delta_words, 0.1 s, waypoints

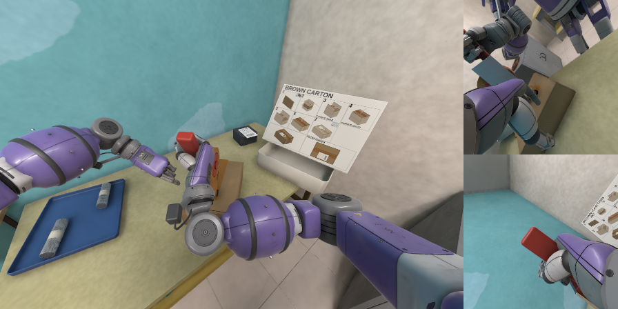R -133 196 322, -76 -22 62, 65 -36 67, 0, tips 15 57 112, 21 38 76, 5 34 75, -10 29 71. L -223 395 381, 19 92 35, -89 1 45, 46, tips 15 -5 125, 15 -88 125, 6 -44 74, -10 -40 66. Base. Camera 546, 0 60 80, 100 0 0

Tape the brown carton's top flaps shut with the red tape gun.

R left 5 down 5 near 26 tipaway 2t504520488i500497495m500499495r500500496 L near 1 close 1t500500500i500501500m500500499r500500499 B500500500
